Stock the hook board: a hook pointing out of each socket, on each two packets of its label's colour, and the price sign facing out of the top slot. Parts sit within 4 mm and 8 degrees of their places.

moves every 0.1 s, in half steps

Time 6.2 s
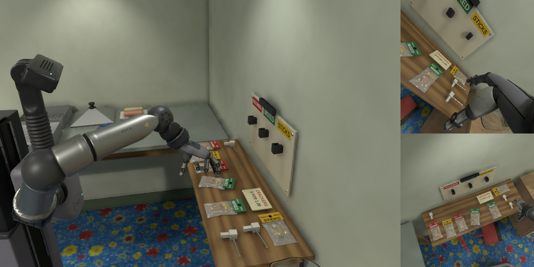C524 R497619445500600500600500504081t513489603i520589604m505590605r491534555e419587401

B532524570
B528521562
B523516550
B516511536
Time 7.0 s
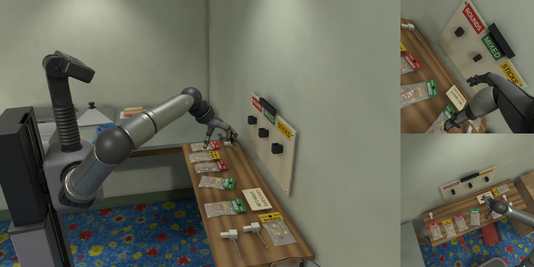C524 R513619492500600500596500528081t513489603i520589604m505590605r491534555e445587426

hold
hold
hold
hold
R508512479504494499500t500505501i500492501m500495500
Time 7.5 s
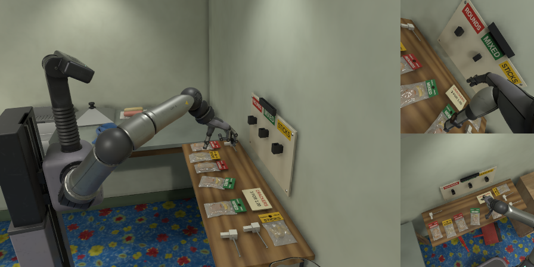C524 R514619491500600500596500528081t513489603i520589604m505590605r491534555e445587426

R520528458509486498500t500512501i500485501m500488500
R538550426516478501500t500512501i500487500m500488500
R553564405522472504500t500512500i500489500m500488500
R560572393525472507500t500512500i500488500m500488500
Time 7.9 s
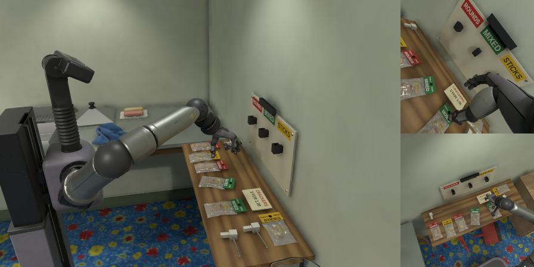C524 R518625483499600507593498537059t513503605i520573605m505576605r491534555e447594416

R566576388526474510500t500512500i500488500m500488500
R566578386526476512500t500512500i500490500m500488500
R567580384526478512500t500510500i500495500m500495500
R565582384526480510500t500503500i500497500m500495500e524584474
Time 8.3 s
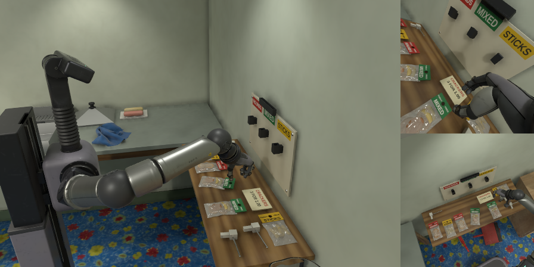C524 R529637466491597520587498549032t513517605i520560605m505563605r491534555e450608407

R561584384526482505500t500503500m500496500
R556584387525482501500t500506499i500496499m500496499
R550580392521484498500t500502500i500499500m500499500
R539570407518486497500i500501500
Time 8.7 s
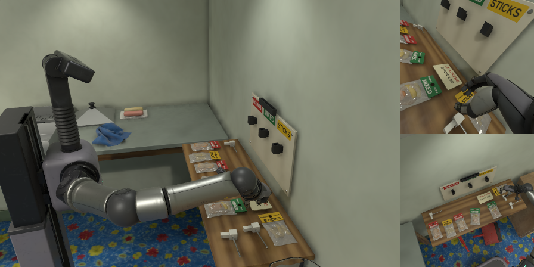C524 R538650448485593533582493557024t513521604i520557605m505559605r491534555e454619406

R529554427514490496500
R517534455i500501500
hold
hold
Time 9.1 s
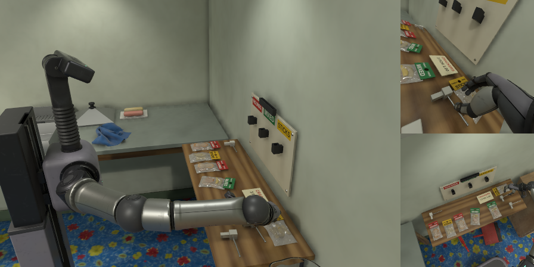C524 R542658439485591538580488559026t513520605i520559605m505559605r491534555e458624408

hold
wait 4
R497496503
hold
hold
